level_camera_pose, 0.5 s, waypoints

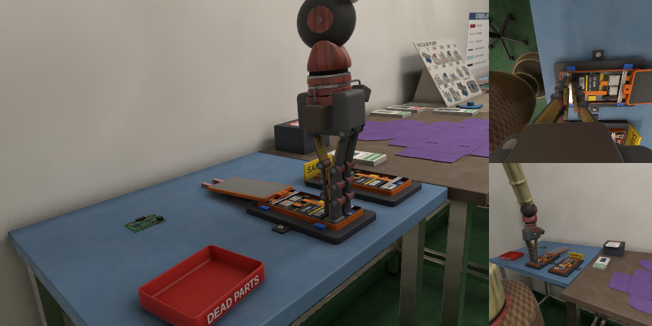R 126 246 573, 3 100 -3, -68 4 73, 6. Base. Camera 1088, -2 28 96, 100 8 0
R532562393503600497432504573006 B500500500

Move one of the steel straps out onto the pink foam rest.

R532560393505600493432509573011
